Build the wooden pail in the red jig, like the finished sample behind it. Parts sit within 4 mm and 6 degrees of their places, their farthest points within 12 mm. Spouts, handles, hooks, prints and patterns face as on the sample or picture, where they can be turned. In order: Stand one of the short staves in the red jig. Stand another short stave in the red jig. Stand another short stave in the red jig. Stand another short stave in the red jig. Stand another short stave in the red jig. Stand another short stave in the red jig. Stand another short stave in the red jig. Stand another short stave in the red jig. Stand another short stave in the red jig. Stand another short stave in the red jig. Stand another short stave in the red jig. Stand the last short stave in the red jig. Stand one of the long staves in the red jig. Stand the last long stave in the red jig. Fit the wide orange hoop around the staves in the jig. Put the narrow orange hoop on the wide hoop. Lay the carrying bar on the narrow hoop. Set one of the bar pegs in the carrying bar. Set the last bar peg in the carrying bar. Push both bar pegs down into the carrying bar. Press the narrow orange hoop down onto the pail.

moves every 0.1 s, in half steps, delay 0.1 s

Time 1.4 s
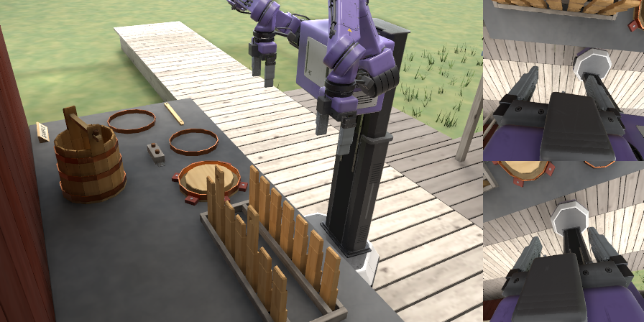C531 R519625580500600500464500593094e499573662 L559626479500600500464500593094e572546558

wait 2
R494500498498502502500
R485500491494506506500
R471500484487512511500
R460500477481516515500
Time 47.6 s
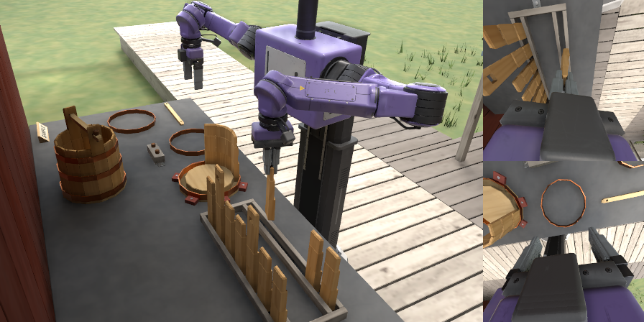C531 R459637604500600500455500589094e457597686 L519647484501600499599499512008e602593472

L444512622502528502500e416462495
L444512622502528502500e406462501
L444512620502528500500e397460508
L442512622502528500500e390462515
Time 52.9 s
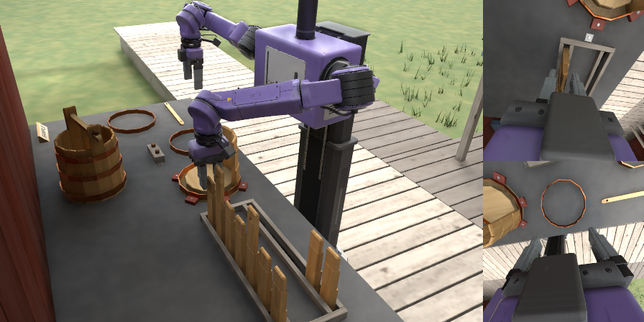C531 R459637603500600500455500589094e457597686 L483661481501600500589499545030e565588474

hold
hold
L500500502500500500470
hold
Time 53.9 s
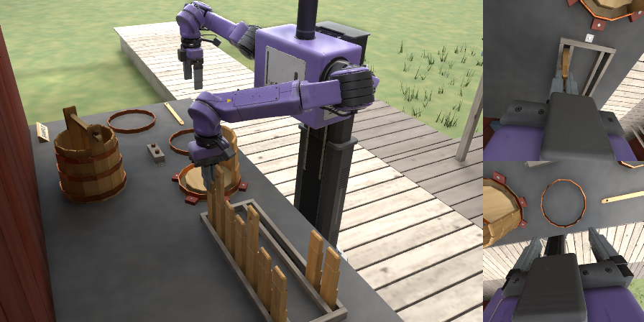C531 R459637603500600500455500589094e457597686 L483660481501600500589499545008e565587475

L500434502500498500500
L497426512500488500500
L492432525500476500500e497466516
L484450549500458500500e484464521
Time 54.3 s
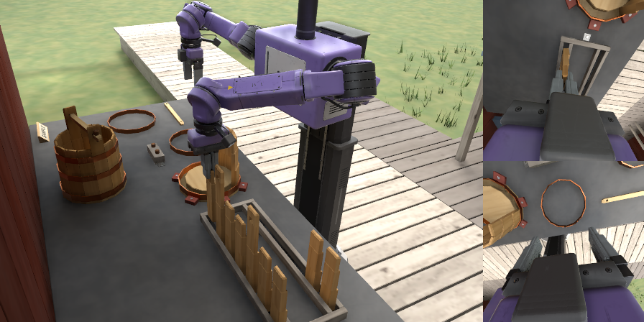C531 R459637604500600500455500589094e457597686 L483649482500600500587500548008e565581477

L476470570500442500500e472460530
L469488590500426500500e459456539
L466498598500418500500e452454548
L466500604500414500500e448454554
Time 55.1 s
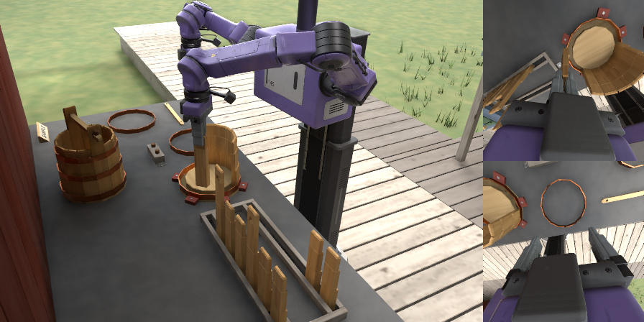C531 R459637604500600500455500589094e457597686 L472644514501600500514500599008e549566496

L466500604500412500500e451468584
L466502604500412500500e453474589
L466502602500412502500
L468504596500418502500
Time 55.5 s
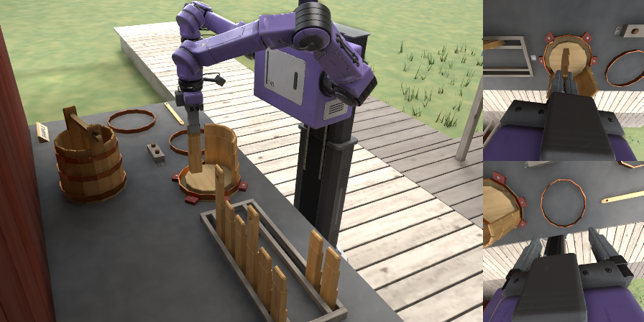C531 R459637604500600500455500589094e457596686 L466645533501600500459501591008e540560512

L473508586502426502500
L479522567502442500500
L484534545502460500500
L492540523500480500500
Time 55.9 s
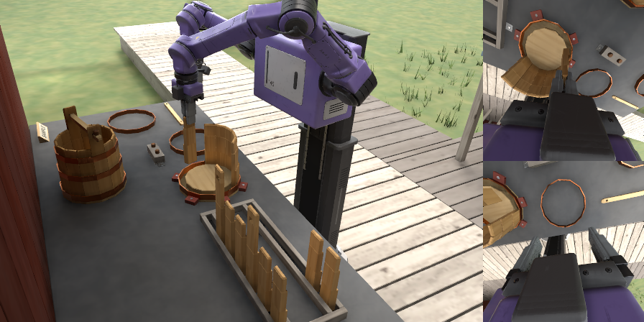C531 R459637604500600500455500589094e457596686 L461648548501600500423501564008e534560525

L497532508
L500520502
hold
L502502500500500500500
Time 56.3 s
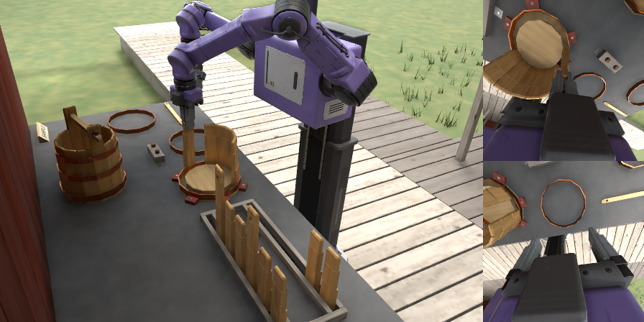C531 R459637604500600500455500589094e457597686 L461653549501600500421500561008e532561527

hold
hold
L500506498
L500512498500498502500
L500522498e495508492
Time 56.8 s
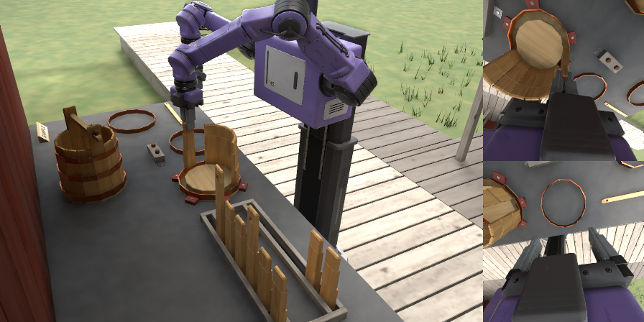C531 R459637604500600500455500589094e457597686 L461654549500600500420500561008e532562526

L500526498e493510491
L502526500e491512493
L500522500e492508499
L502514500e496506502
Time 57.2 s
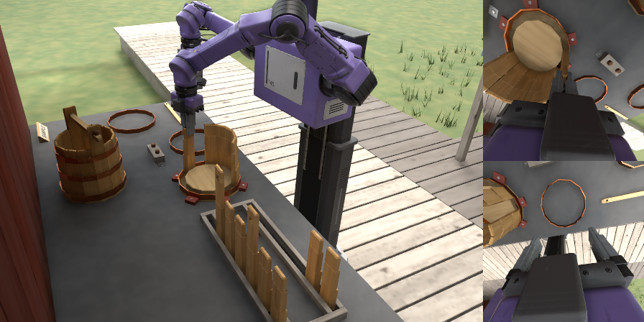C531 R459637604500600500455500589094e457596686 L461659549500600500420500560008e531563525

Le498502502
hold
hold
hold
L500500500500500500522
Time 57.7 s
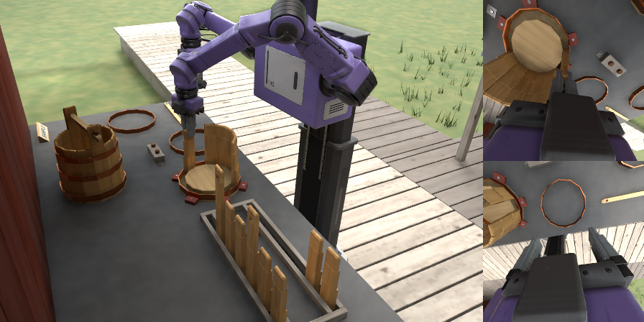C531 R459637604500600500455500589094e457597686 L461659549500600500420500560008e531564526

hold
hold
hold
L500498500
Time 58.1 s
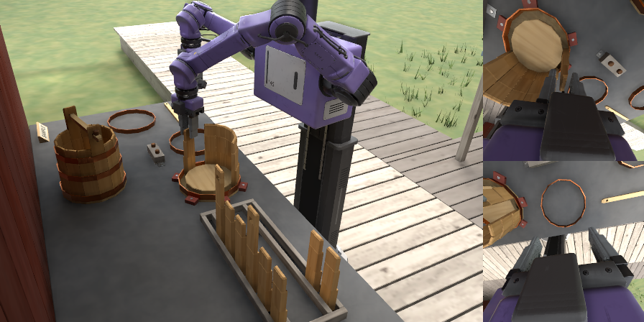C531 R459637604500600500455500589094e457597686 L461659549500600500420500560030e531564526

L500488500
L502476498
L505454492500504500500
L513440483500508500500
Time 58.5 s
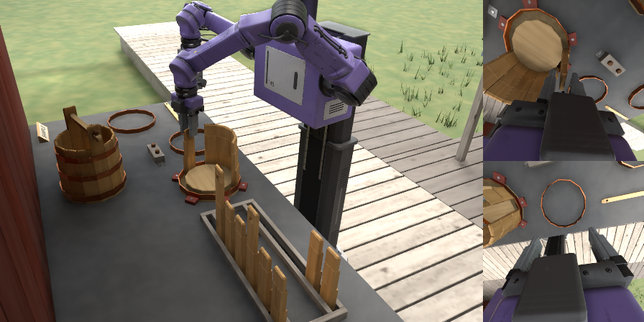C531 R459637604500600500455500589094e457597686 L461656549500600500420500560030e532562525

L527438462500518500500
L543450441500528498500
L559462418500540498500e564480425
L568470405500546498500
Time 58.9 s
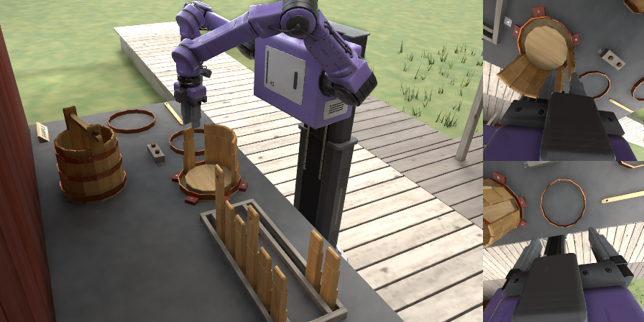C531 R459637604500600500455500589094e457597686 L466646542500600500429500570030e541557517

L574476398500550500500
L575480394500552500500
L575484396500552500500e587510415
L577488396500552498500e587520417
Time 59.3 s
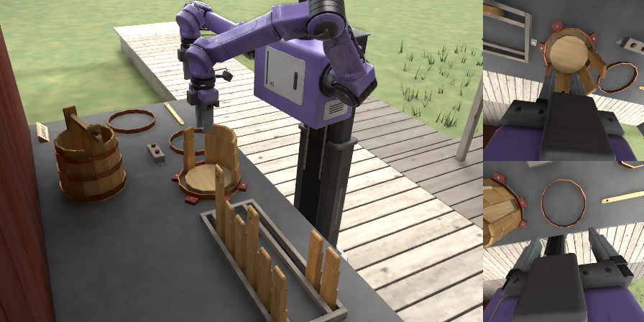C531 R459637604500600500455500589094e457597686 L479642523499600501454499589030e557556501

L577494394498550498500e590528423
L577496392498550498500e592534431
L575498394498550498500e591540437
L575500394500552498500e593546443
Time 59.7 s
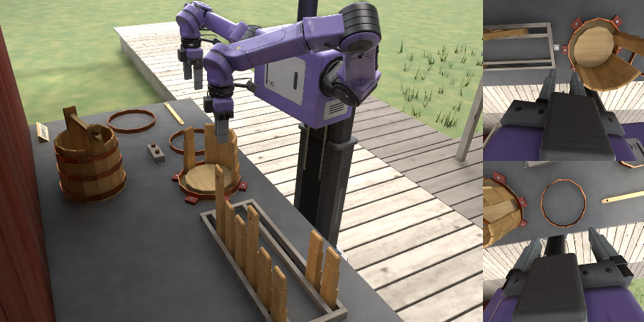C531 R459637604500600500455500589094e457597686 L492640504500600501483499599030e574562488

L577502394500552498500e592552449
L577502394498552500500e592558457
L577502394498550500500e589562463
L577502394498550498500e583566470
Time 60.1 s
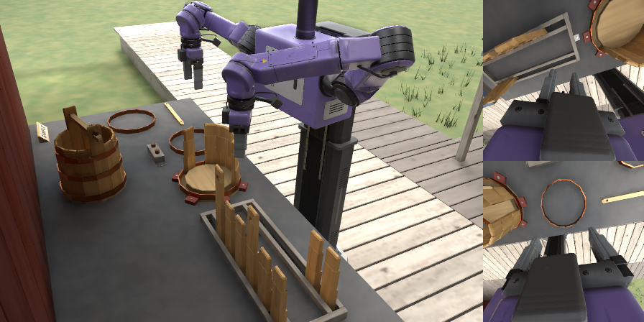C531 R459637604500600500455500589094e457597686 L506640485500600501516499599030e591572479

L577502394498550498500
L577502394498552498500
L575504394498552500500
L575504392498550498500
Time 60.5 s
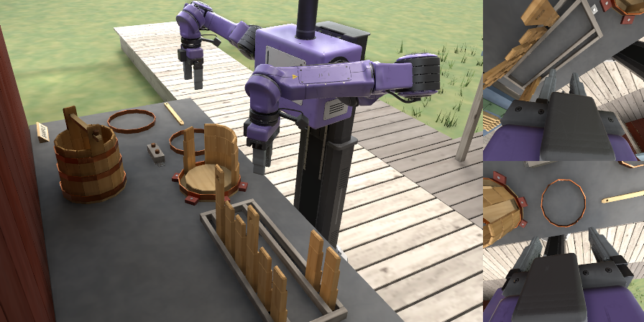C531 R459637604500600500455500589094e457597686 L519640466500600501546500589030e604585476

L577508392498550498500
L577508392498550498500
L577512394500550498500
L575514396500550498500
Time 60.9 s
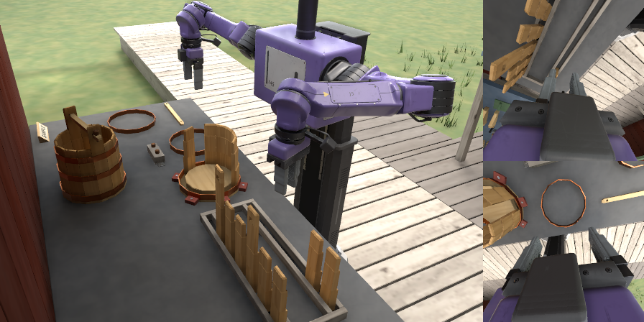C531 R459637604500600500455500589094e457597686 L533641447500600500571500570030e612595476

L567526409498544498500
L556538424498536500500
L538554449498524500500
L523564468498514500500
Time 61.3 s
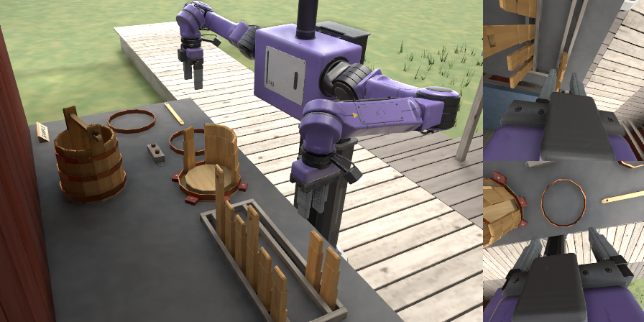C531 R459637604500600500455500589094e457597686 L544646432500600501587500549030e615601476

L509564485
L502558494
L500546500
L500534500500500500500
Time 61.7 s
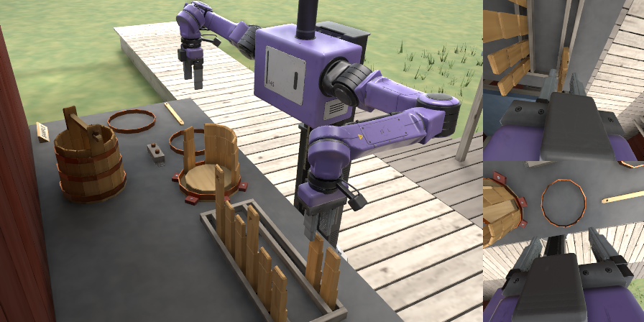C531 R459637603500600500455500589094e457597686 L546659429500600500589500545030e616604476

L500520500
L500508500
hold
hold
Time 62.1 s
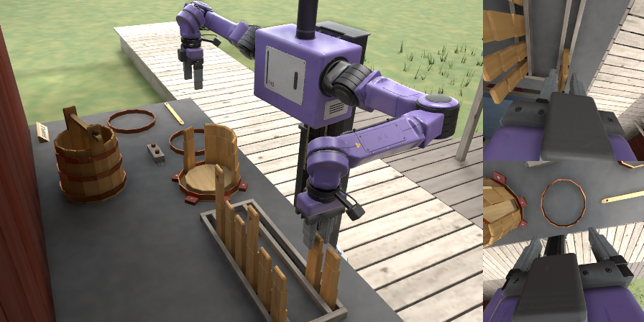C531 R459637603500600500455500589094e457597686 L546661429500600500589500545030e616604476

L500498500500500500470
hold
L500500500
hold
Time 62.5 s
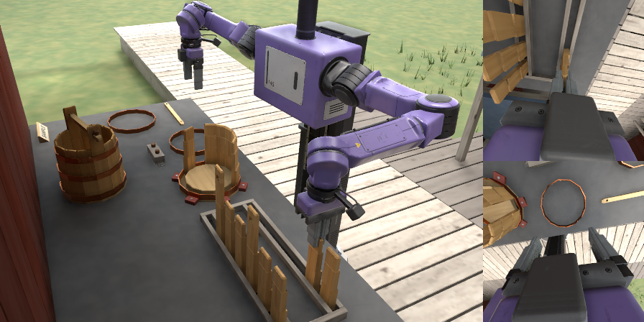C531 R459637604500600500455500589094e457597686 L546661429500600500589500545008e616604476

L500498500
L500490500
L500474500
L500450502
L498428504500498500500
L489424515500492500500
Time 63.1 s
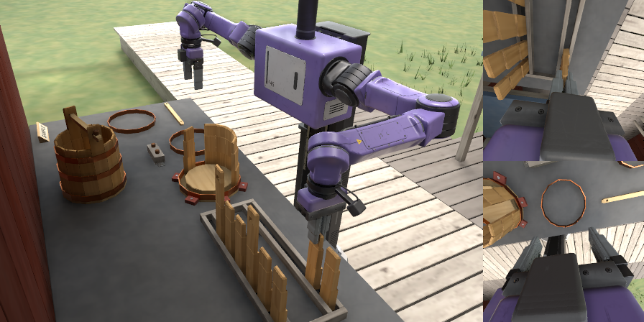C531 R459637603500600500455500589094e457597686 L546655429500600500589500545008e616603476

L476432528500482500500e488478497
L458456551500466498500
L440480569500452498500
L427498586500440500500
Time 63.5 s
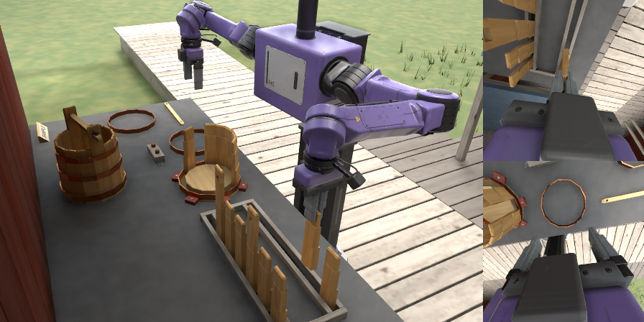C531 R459637603500600500455500589094e457596686 L539644437501600500579500561008e613598475

L420504594500434500500
L418506600500432502500
L416508600502432502500
L416508602502430502500e438438503
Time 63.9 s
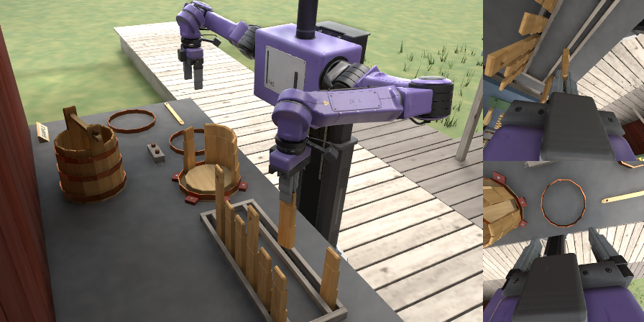C531 R459637604500600500455500589094e457596686 L527645452501600499552500585008e606588475

L416508602502430500500e427436506
L416508602500430500500e421436512
L416508600500430502500
L414506599500430502500
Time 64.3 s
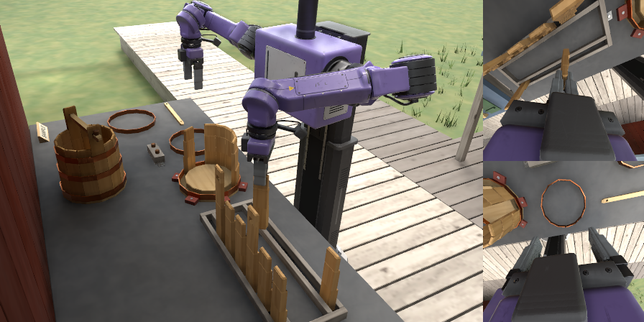C531 R459637603500600500455500589094e457596686 L512647470501600500511500599008e591576477

L414506599502430502500
L414506599500432502500e398448542
L414508599500432502500e400456548
L416508602500432502500e399462556
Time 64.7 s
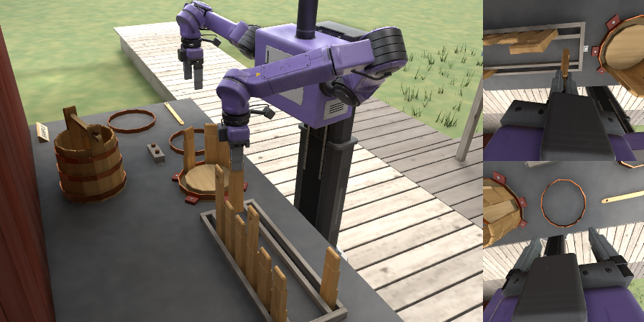C531 R459637604500600500455500589094e457596686 L496648488501600500468501595008e573566485

L414506601502430502500e398464566
L414506601502430502500e400470572
L414506599500430502500e403478579
L414506599500430502500e407488585
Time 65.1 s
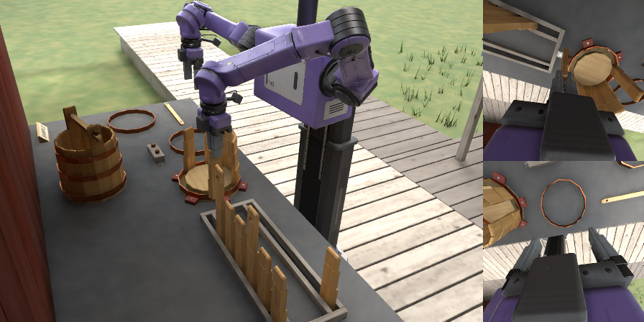C531 R459637604500600500455500589094e457596686 L481649506501600500431501573008e555560498

L414508599500430502500e411496587
L416506600500434502500e417504590
L418506600500438502500e423512588
L430508593500454502500e438518577
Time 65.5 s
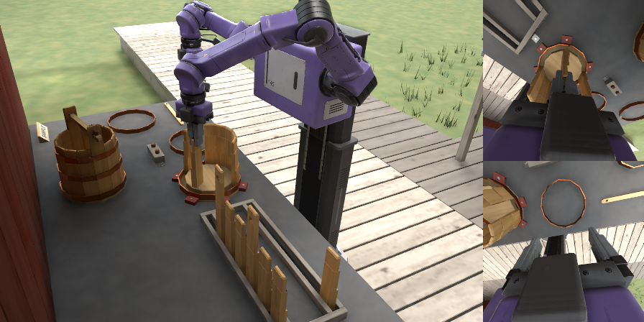C531 R459637604500600500455500589094e457596686 L466651524502600500407501538008e539560514

L445508584500472502500e451518562
L465506563500488504500e469514542
L479504542e482510527
L490502521502498502500e493506511
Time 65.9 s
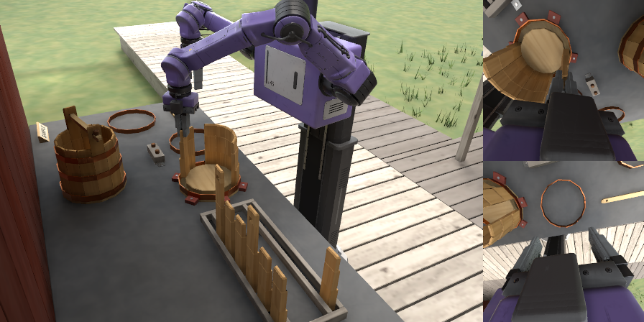C531 R459637604500600500455500589094e457597686 L457653539500600499402501521008e532563523

hold
hold
hold
L502506500
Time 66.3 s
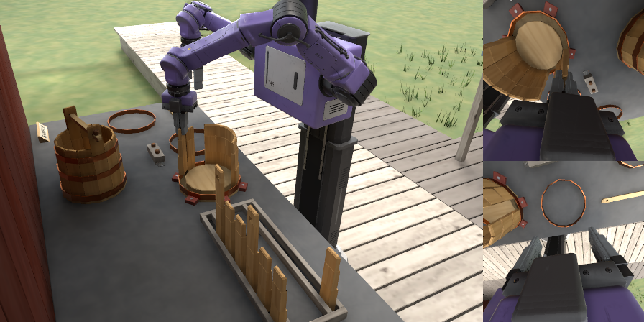C531 R459637604500600500455500589094e457597686 L456653540500600500402500520008e531564523

L504514502
L504524502
L502528500
L500526500
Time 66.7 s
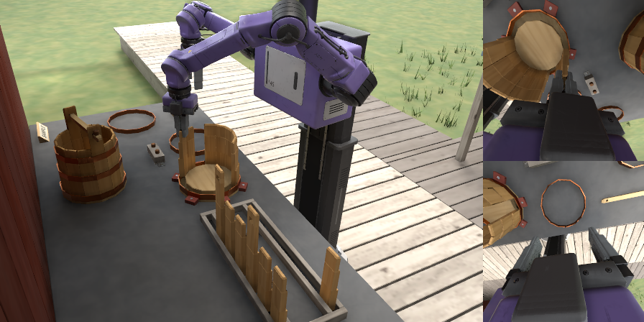C531 R459637604500600500455500589094e457597686 L457657541500600500402500520008e531565524

L500522500
L500514500
hold
hold
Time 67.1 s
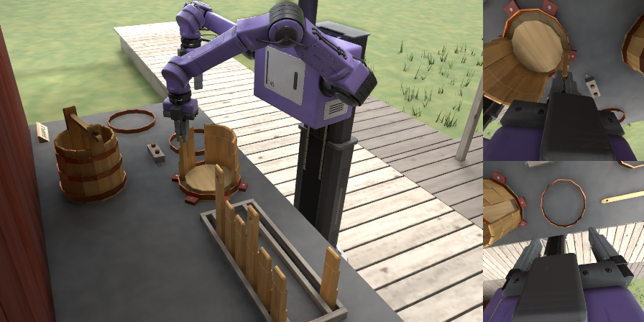C531 R459637604500600500455500589094e457597686 L457659541500600500402500520008e530566524

hold
hold
L500502500500500500522
hold
hold
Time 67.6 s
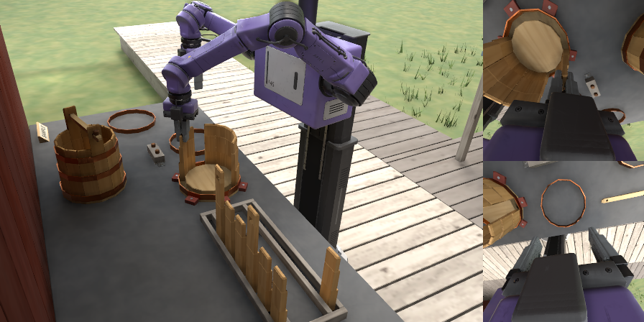C531 R459637604500600500455500589094e457597686 L457659541500600500402500520030e530566524

hold
L500494500
L500482500
L500460498
L502434494
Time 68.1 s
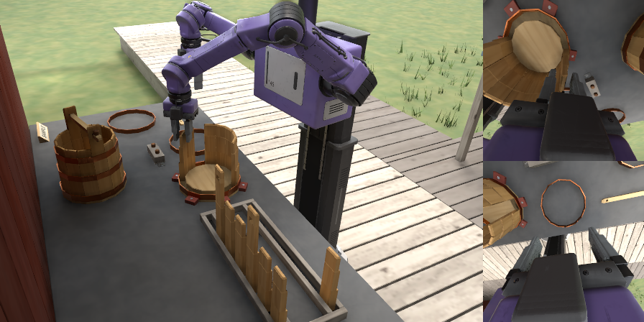C531 R459637604500600500455500589094e457597686 L457658541500600500402500520030e531565524

L507410485500496500500
L514392471500492500500e541462487
L521384458500488500500e548460482
L526384446500486498500e552462478
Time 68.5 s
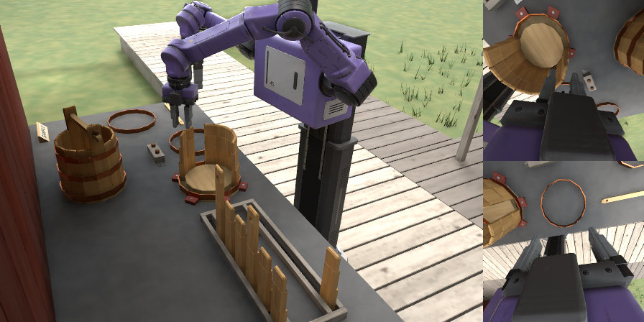C531 R459637604500600500455500589094e457597686 L459639536500600500401500516030e538558522

L534396430500484498500e554466476
L541410417500484498500e557472470
L546432403500482500500e559478465
L553454392500484500500e557484458
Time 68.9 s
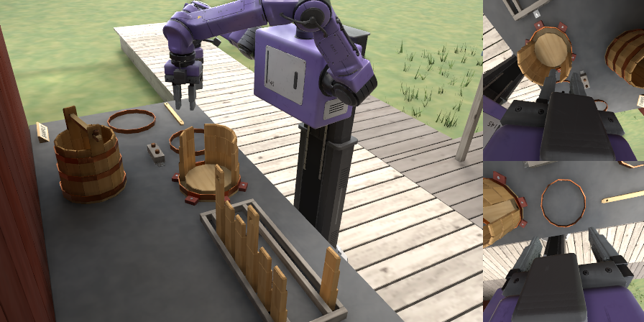C531 R459637604500600500455500589094e457597686 L464623525500600500400500508030e548552517

L555474384498484498500e556490454
L558488380498484498500e552496452
L558498380500484498500
L558502380500486500500
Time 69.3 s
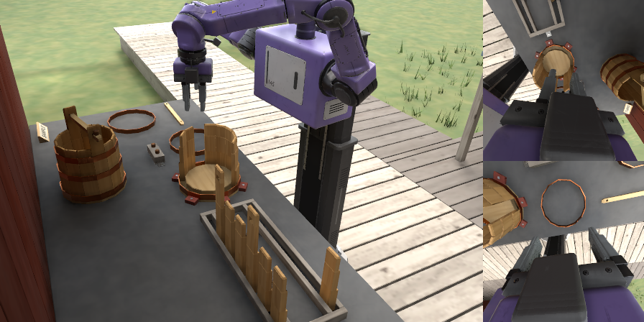C531 R459637604500600500455500589094e457597686 L474618504500600500400500497030e558551508

L558502380500486500500
L558500380498486500500e541512459
L558500380498484498500e537516459
L558500380498486498500e535518459
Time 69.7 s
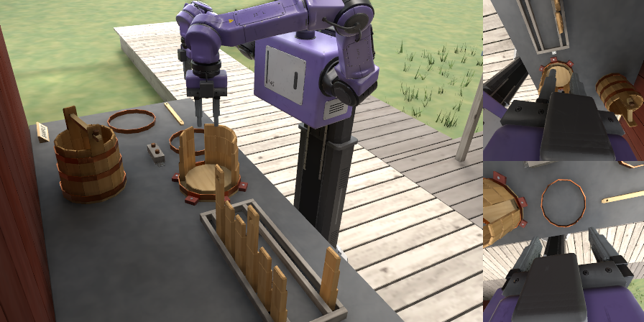C531 R459637604500600500455500589094e457597686 L485618482500600500401500488030e567553501

L558500380500486500500e529520462
L558500380500486500500e527522464
L558500382500484500500e521524466
L558500382498484498500e515526467
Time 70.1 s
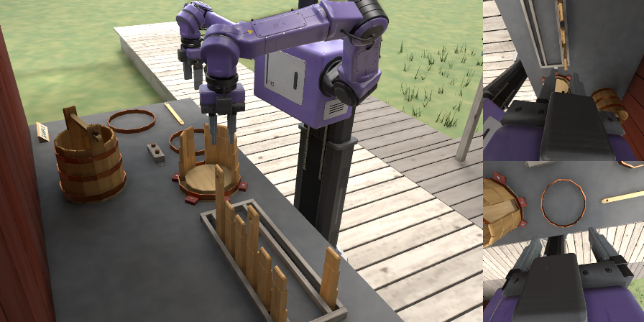C531 R459637604500600500455500589094e457597686 L495618460500600501402500479030e572557494

L556504382498484500500e509530467
L556508382498486500500e503534466
L555522384498486500500e499538464
L553538390498484500500e495544461
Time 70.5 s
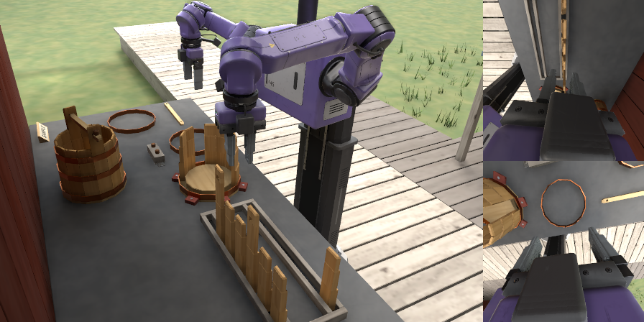C531 R459637604500600500455500589094e457597686 L505619439500600500405500470030e573563487

L548562400500484500500
L541584415500484500500
L532602430498486500500
L524614446498486500500
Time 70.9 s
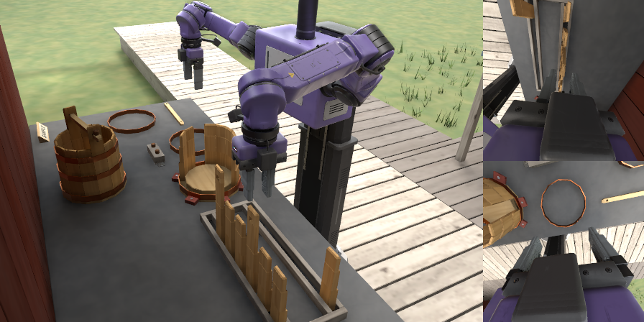C531 R459637603500600500455500589094e457597686 L514631421500600501408501461030e571572481

L517612463498490500500
L510602479
L503586490498498500500e499532484
L500570496
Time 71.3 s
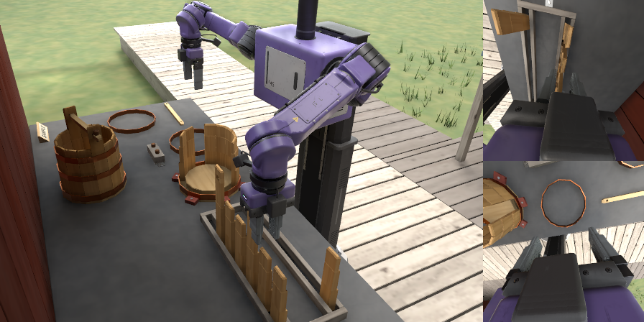C531 R459637603500600500455500589094e457597686 L517650414501600501410501455030e570579477

L498554500
L500542500
L500528502
hold
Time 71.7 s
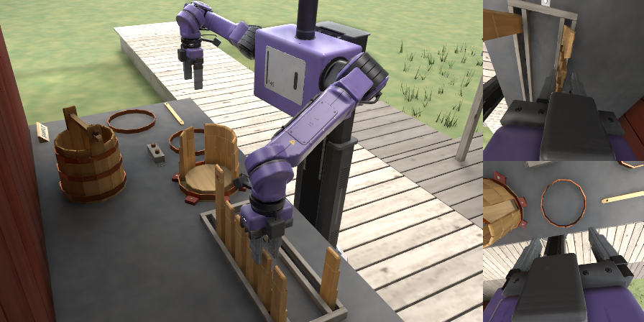C531 R459637604500600500455500589094e457597686 L517660414501600500411501455030e569583475

hold
L500500500
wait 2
L500500500500500500470
hold
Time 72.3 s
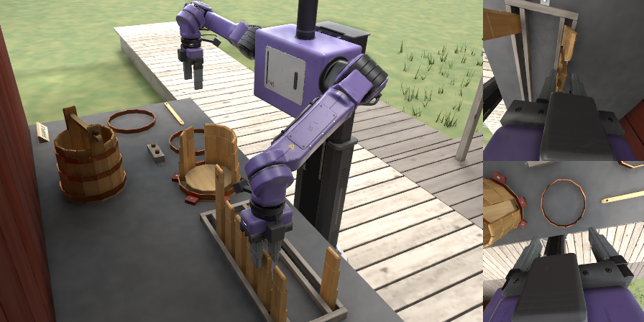C531 R459637604500600500455500589094e457597686 L517661414501600500411500455030e569583475

hold
hold
L500494500
L500482500
L500462500
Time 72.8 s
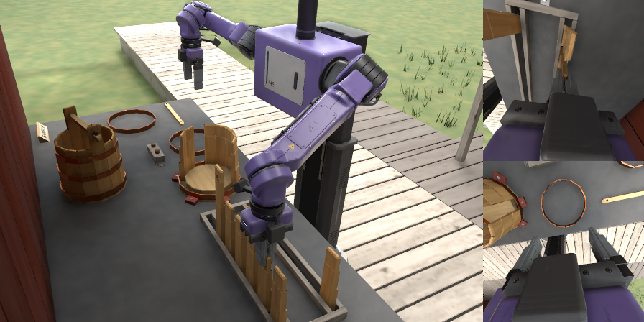C531 R459637603500600500455500589094e457597686 L517661414501600500411501455008e569582475

L500436502
L505422508500502500500
L517422517500506500500
L529440534500514500500e555458514
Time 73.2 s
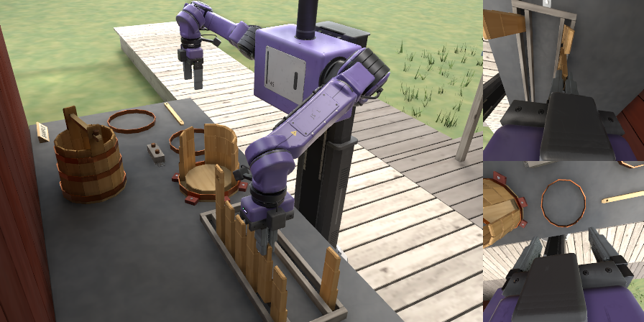C531 R459637603500600500455500589094e457597686 L517650415500600500410500456008e572577478

L542466555502520500500e577460514
L536488579502528500500e585462519
L516502604502536500500e572466522
L490508620502540500500e552470522
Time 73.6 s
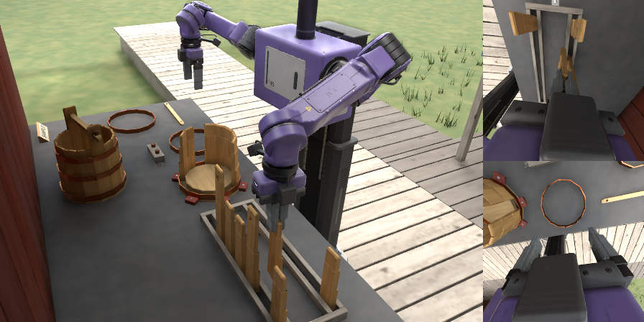C531 R459637603500600500455500589094e457597686 L524644425500600500405500468008e586569481

L474510626502540498500e532474521
L464510628502538498500e517478519
L462510625500538500500e507480517
L460512625500538500500e499482516
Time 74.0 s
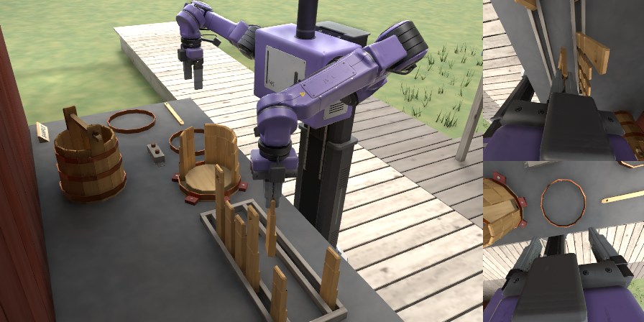C531 R459637604500600500455500589094e457597686 L518646450500600500400500495008e590565485

L462512627502538500500e491482513
L460512627502538500500e483484513
L460510627502538500500e475484514
L460510625502538500500e467484513
